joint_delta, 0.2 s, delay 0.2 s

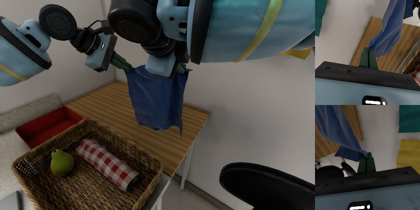R joints 142 0 -93 85 72 -103 9, 537 17 1260, 72 -29 -63, 59 -23 77, 2. L joints 113 48 -65 93 92 -69 -60, 606 196 1225, 53 -52 -67, -75 8 -66, 2. Torso joints 458. Base. Head 10 35. Camera 168 15 1392, 81 14 -57, 17 -99 0

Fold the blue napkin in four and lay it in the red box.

R520488461503536521535498 L534503472530398491482498 E500499
